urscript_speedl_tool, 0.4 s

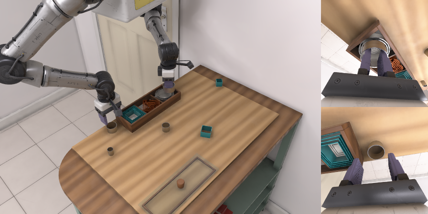R -237 839 897, 1 100 -1, -72 0 -69, 58. L 11 827 1093, 0 100 -1, -5 -1 -100, 18. Base. Camera 928, -2 66 75, 100 3 0

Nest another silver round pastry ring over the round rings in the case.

speedl(in_tool([-0.002, 0.008, 0.001, 0.00, 0.00, 0.00]), a=5) # right
rq_move(98) # right
speedl(in_tool([-0.042, 0.007, 0.003, 0.00, 0.00, 0.10]), a=5) # left
rq_move(202) # left
set_base([0.000, 0.000, 0.000])
